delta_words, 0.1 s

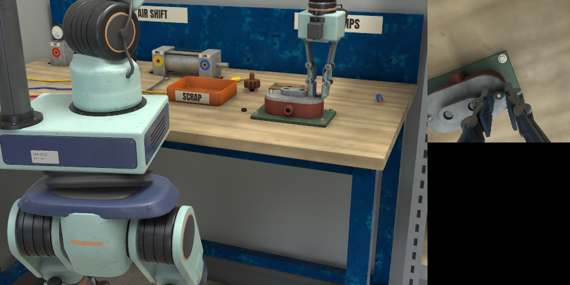R 243 408 1395, 0 100 1, 87 0 -49, 19. Camera 487, -1 36 93, 100 2 0

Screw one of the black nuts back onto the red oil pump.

R near 1 ccw 7 open 8
